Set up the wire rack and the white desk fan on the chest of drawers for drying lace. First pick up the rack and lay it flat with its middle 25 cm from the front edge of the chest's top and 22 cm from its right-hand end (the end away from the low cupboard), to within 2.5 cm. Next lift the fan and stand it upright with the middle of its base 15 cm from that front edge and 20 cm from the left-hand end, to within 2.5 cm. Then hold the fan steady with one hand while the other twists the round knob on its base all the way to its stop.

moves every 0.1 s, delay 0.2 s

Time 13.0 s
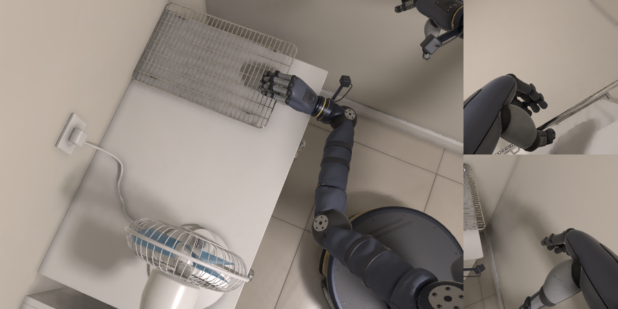C578 R595723361500600500463500593096t515488623i521606624m504606625r487607622l472604602e683696340 L523788359414536537533593486032t515481625i521436625m504434625r488435622l472433609e557774261

L497490501503500506500i500505500m500505500r500505500l500505500
L498490501503500506500i500506500m500505500r500505500l500505500
L498490500503500506500i500506500m500505500r500505500l500505500
L499491500503500507500i500506500m500505500r500505500l500505500
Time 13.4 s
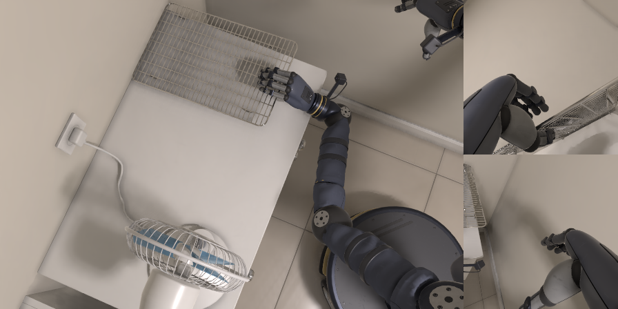C578 R595723361500600500463500593096t515488623i521606624m504606625r487607622l472604602e683696340 L521783361411526538524597490027t515482625i521442626m504439625r488441622l472440609e557772263

L499491500502500507500i500506500m500505500r500505500l500505500
L499490501502500506500m500505500r500505500l501504500
L498490500503500506500m500505500
L498491500503500506500t501491499i500504498m500500499r500506500l500505500
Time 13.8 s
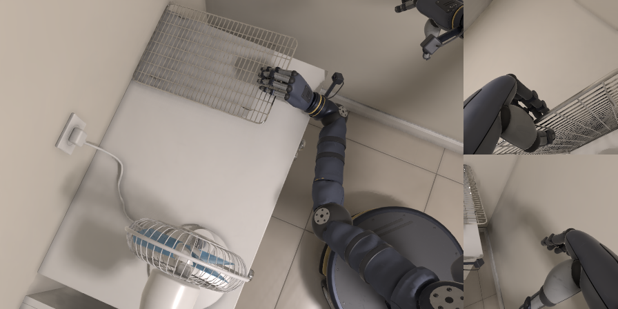C578 R595723361500600500463500593096t515488623i521606624m504606625r487607622l472604602e683696340 L521779361409516539515599493021t515483625i521449626m504445625r488447622l472446609e557771264

L499492500503500506500t501481497i499508497m500502498
L500495500502500504500t502470492i499512494m500504497
L500497500t503468489i498514493m500506497
Li498513493
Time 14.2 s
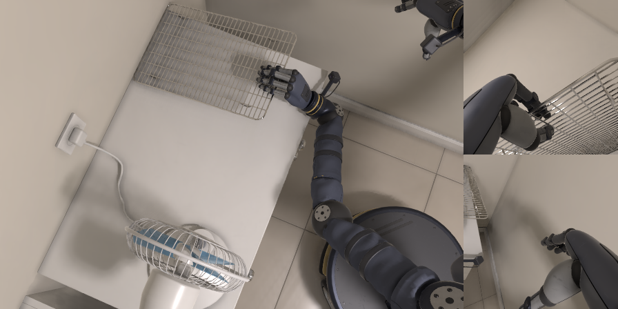C578 R595723361500600500463500593096t515488623i521606624m504606625r487607622l472604602e683696340 L520776361408507539507600497004t515470623i521455624m504449624r487453622l472450609e557770266

Lt503473490i496517491m501506498r501505497l501502499
Lr501506496
Li497518491m500506499
Lt503472489m500504499r501504498
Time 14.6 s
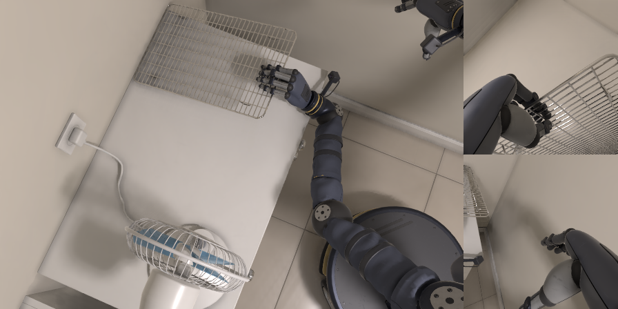C578 R595723361500600500463500593096t515488623i521606624m504606625r487607622l472604602e683696340 L520775361408507539507600497000t516469623i521455624m505453622r487453622l472451609e557770266

hold
hold
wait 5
L505492498501500503500m500504497e495497499
L509484495502500505500e492496498
